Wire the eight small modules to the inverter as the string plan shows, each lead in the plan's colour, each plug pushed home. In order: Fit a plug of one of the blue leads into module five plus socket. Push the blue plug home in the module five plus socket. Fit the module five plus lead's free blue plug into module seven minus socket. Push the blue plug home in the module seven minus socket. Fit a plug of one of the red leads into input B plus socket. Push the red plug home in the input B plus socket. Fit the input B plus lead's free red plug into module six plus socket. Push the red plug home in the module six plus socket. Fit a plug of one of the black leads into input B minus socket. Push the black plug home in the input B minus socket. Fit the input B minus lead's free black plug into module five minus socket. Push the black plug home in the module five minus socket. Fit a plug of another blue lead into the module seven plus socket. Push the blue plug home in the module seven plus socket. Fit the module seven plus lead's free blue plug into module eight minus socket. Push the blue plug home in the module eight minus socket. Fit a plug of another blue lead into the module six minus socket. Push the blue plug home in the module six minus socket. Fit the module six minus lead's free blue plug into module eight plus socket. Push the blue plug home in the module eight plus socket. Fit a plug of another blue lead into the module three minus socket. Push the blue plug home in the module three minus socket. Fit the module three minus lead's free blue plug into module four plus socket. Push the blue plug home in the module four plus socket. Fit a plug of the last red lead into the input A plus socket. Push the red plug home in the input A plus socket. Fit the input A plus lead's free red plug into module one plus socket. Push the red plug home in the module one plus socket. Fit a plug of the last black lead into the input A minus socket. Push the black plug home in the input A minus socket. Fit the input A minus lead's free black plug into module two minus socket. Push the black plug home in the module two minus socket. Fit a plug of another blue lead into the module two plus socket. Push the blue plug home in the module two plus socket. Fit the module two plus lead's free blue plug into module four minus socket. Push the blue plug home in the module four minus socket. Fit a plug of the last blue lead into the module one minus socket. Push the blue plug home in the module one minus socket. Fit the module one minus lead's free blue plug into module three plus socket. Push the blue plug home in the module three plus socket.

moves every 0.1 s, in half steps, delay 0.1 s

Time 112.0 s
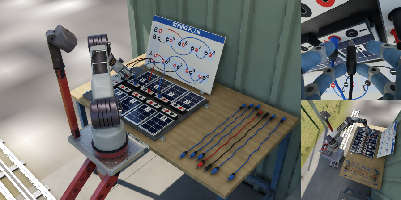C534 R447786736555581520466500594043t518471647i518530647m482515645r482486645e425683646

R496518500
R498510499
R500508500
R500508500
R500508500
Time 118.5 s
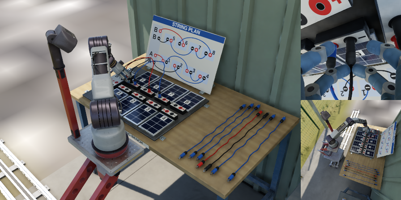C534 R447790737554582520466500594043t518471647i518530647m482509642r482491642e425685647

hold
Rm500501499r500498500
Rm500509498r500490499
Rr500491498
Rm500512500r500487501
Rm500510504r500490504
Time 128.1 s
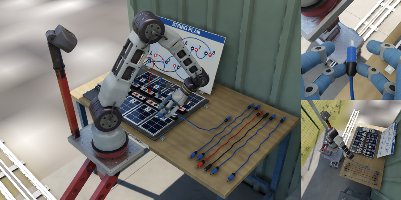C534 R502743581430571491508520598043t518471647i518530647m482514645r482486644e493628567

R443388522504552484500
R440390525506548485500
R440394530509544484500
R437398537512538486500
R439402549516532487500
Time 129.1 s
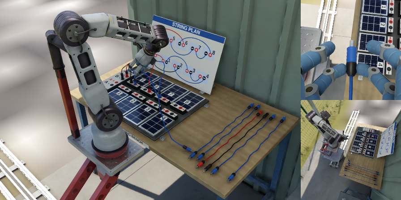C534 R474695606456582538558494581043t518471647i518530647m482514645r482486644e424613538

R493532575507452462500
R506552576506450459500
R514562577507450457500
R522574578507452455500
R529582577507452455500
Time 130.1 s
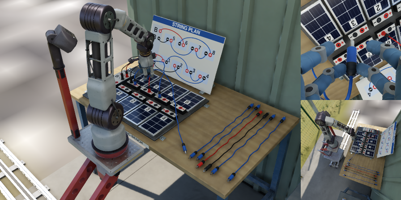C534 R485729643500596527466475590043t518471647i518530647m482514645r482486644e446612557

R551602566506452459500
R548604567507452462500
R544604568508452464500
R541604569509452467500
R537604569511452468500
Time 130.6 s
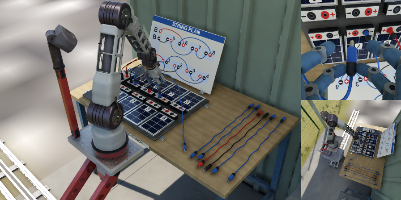C534 R498755661518592536427488567043t518471647i518530647m482514645r482486644e459620584

R534602566512454470500
R531598562512456475500
R525588551510466480500
R517576537507478488500
R511560522505490493500
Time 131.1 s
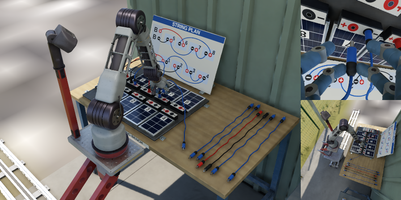C534 R505778676522583551407501537043t518471647i518530647m482514645r482486644e473638608

R506546511
R502526505
hold
hold
hold
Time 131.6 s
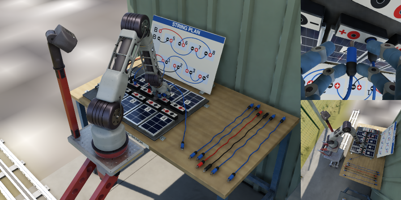C534 R506786679522582553406503534043t518471647i518530647m482514645r482486644e477646615

hold
hold
R496508498498500499500
R494516500497500497500
R496518500
R497512501
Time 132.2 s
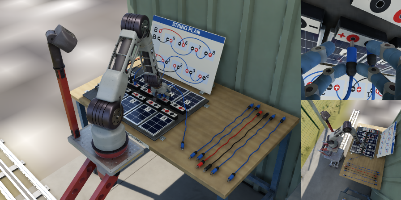C534 R505788679523582552406504534043t518471647i518530647m482514645r482486644e476647617

R500508500
R499506502
R500508500
R500506500
hold
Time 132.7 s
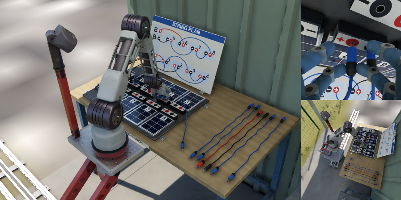C534 R505790679523582552406504534043t518471647i518530647m482514645r482486644e477649618

R500502500
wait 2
R500506500
R500512500
R500516500
R500516500
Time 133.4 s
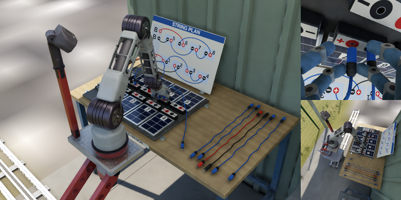C534 R505791679523582552406504534043t518471647i518530647m482514645r482486644e477650619

hold
R500508500
hold
hold
Rm500502499r500498499
Rm500510499r500490499
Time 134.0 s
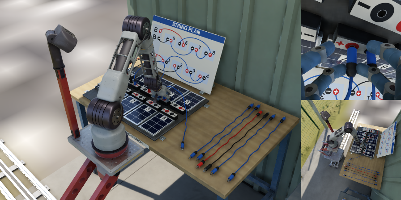C534 R505792679523582553406504534043t518471647i518530647m482514645r482486644e478651620

Rm500509498r500491498
Rm500510498r500490498
Rm500506501r500494502
Rm500501503r500498504
Rr500502504
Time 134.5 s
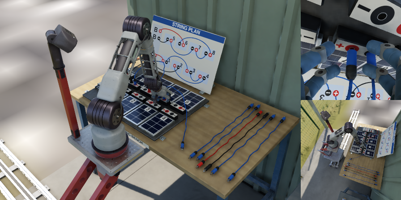C534 R505793679523582552406504534043t518471647i518530647m482526643r482475643e478651620

Rm500497502r500503502
Rm500498501r500502501
hold
hold
R500478500502500505500
R500458500505500509500
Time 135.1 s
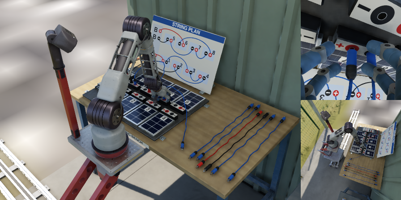C534 R505793679523582552406504534043t518471647i518530647m482523646r482477646e478651620

R500464500
R500488500
hold
hold
Rm500487500r500513500
Rm500480493r500520493
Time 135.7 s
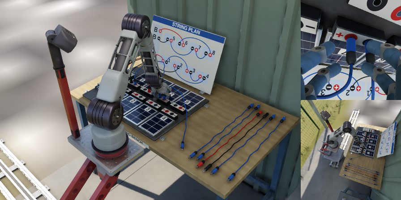C534 R505787679520582554406500534043t518471647i518530647m482523646r482477646e477647616

Rm500480493r500520493
Rm500481491r500519491
Rm500482490r500518490
Rr500518490
Rm500482490
hold
Rr500518490
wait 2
R499508502
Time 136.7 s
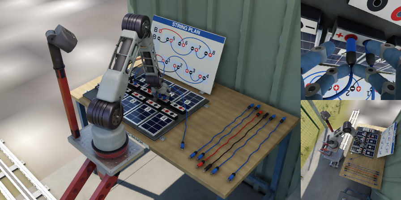C534 R505788679520582554406500534043t518471647i518530647m482509643r482492643e477647616

R501516503
R500524500
R501532498r500518490
R499536497
R500532500
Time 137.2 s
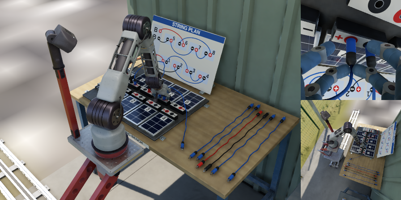C534 R505790680520581555406500534043t518471647i518530647m482509642r482491642e478649618

R499532497
R499530497
R498514495
R498500495
R497498497
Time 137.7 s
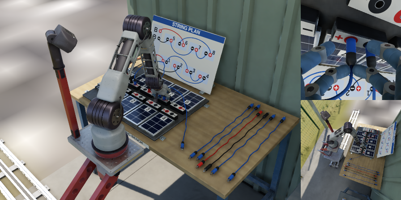C534 R505790680520581555406500534043t518471647i518530647m482509642r482491642e479649618

R499498497
R499500497
Rr500518490
Rm500502500r500498500
Rm500510499r500490499
Rm500509498r500491498
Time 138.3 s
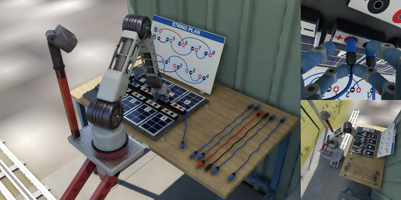C534 R505789679520582554406500534043t518471647i518530647m482509642r482491642e478648617

Rm500513501r500486502
Rm500510504r500490504
Rm500505504r500495504
Rm500502504r500498503
Rr500500502
hold
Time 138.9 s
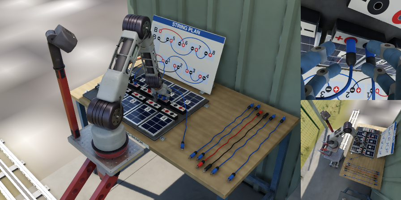C534 R505789679520582554406500534043t518471647i518530647m482523646r482476646e478648617

Rr500501501
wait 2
R495482485
R488464467498498499500
R483446452494496500500
R481442445486494498500
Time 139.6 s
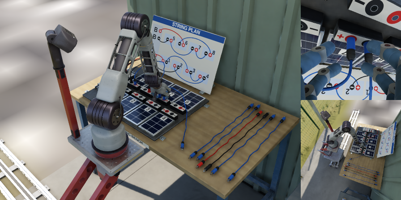C534 R503785675520582553406501534043t518471647i518530647m482523646r482477647e477645614

R479428431474490496500
R479422418463486496500
R488420409456488497500
R505426403451490497500
R526436400450496501500
